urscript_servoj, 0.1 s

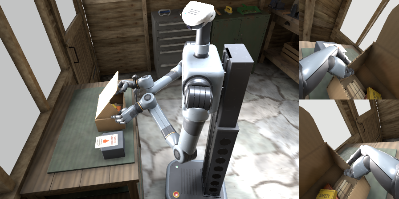R joints 1 47 -42 123 -32 -58 152, 551 -159 118, 73 52 -44, 58 -81 0, 2, tips 16 31 124, 24 53 126, 6 45 64, -14 42 56. L joints 5 14 -55 109 -59 -92 154, 505 75 113, 89 -14 -42, -16 -99 -1, 0, tips 17 -35 124, 24 -50 125, 6 -45 64, -14 -43 57. Torso joints 714. Base. Camera 154 878 893, 13 -77 -62, -99 -12 -7
servoj([0.0218, 0.8219, -0.7279, 2.1457, -0.5630, -1.0066, 2.6444]) # right
rq_move(250) # right
set_thumb([0.016, 0.031, 0.124]) # right
set_index([0.024, 0.053, 0.126]) # right
set_middle([0.006, 0.045, 0.064]) # right
set_ring([-0.014, 0.042, 0.056]) # right
servoj([0.0814, 0.2459, -0.9536, 1.9049, -1.0247, -1.6118, 2.6898]) # left
rq_move(255) # left
set_thumb([0.017, -0.035, 0.124]) # left
set_index([0.024, -0.050, 0.125]) # left
set_middle([0.006, -0.045, 0.064]) # left
set_ring([-0.014, -0.043, 0.057]) # left
set_torso([0.714])
set_base([0.000, 0.000, 0.0000])

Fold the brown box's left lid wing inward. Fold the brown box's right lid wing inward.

servoj([-0.0524, 0.8731, -0.6905, 2.2522, -0.5525, -1.0269, 2.6236]) # right
rq_move(235) # right
set_thumb([0.017, 0.027, 0.123]) # right
set_index([0.025, 0.060, 0.126]) # right
set_middle([0.006, 0.045, 0.066]) # right
set_ring([-0.014, 0.041, 0.058]) # right
servoj([0.0823, 0.2474, -0.9538, 1.9033, -1.0134, -1.6047, 2.6813]) # left
set_thumb([0.020, -0.058, 0.115]) # left
set_index([0.022, -0.026, 0.112]) # left
set_middle([0.006, -0.045, 0.063]) # left
set_ring([-0.014, -0.043, 0.056]) # left
